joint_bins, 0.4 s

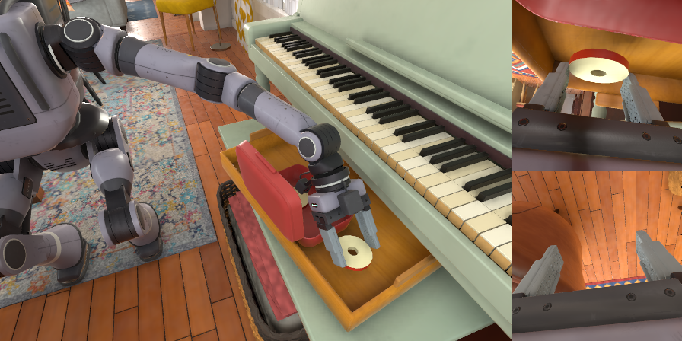R joints 119 2 -98 63 -61 98 -119, 464 0 809, 0 0 -100, 0 100 0, 94. L joints 54 61 -51 44 85 -45 -19, 573 649 543, 63 10 -77, -15 99 0, 67. Torso joints 45. Camera 819 408 1014, -73 20 -65, 31 95 -7

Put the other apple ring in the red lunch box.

128 128 128 128 128 128 128 255 107 169 127 190 126 125 169 170 128
